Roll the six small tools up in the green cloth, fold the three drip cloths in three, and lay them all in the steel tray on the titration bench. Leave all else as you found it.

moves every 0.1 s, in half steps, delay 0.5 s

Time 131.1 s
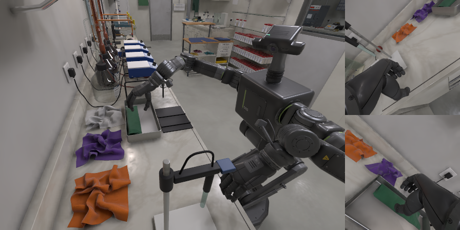C535 R463609415480598493409479463048t515516624i521579625m504580625r488580622l472582609e524578501 L548617321499600500598501521038t515479624i521427625m504426625r488425622l473423609e639592288

R525502493502496494500 L445500525499490502500t500499500m500501500
R525502493501496496500i500499500r500499500l500499500 L441500517499492502500i500501500m500502500l500502500
R525502493501496496500t500501500m500499500 L433500511500492500500t500496499i500502500l500501500e436492523
R526502494503496495500m500500501r500499500l500499500 L424500507500492500500t500498500m500502500r499501500l500501500e437490526
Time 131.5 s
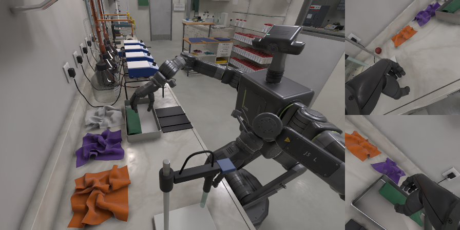C535 R467610414483598493410482461047t515516624i521578626m504578625r488579622l472581609e524578501 L538618331499600500596501529035t515478625i521428625m504427625r488427622l472424609e618590288

R526502494503496495500m500499500 L418500505499492502500t500497500m500501500l500501500
R526502491501498496500i500499500r500499500 L416500501499492502500t501493499i500503499m500502499r500502500l500502500
R526504491502498494500 L415502498499494502500t500499500i500501500m500501500
R525502493503496495500i500499500l500499500 L415502495499494502500t500496499i500503500m500502500r500502500l500502500
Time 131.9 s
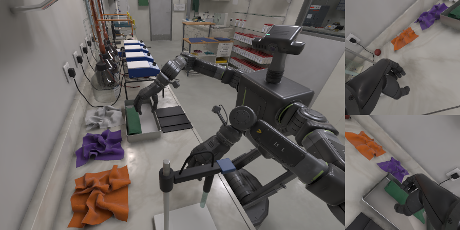C535 R472611412487599494410486458047t515516624i521578626m504578625r488579622l472580609e524577501 L524618337499600500593501537034t515477624i521429625m504429625r488429622l472427609e603589292

R525502493502496497500t500501500m500499500 L418502491t500502500i500499500m500499500
R523502495501496496500i500499500m499500500r500499500 L423502487t500496500i500501500m500501500r500501500e456496535
R523502495502496494500t500505500i500497500m500499500 L424502480t500503501
R523500495t500501500i500499500m500500501l500499500 L423502474t500499500i500502500m500501500r500501500
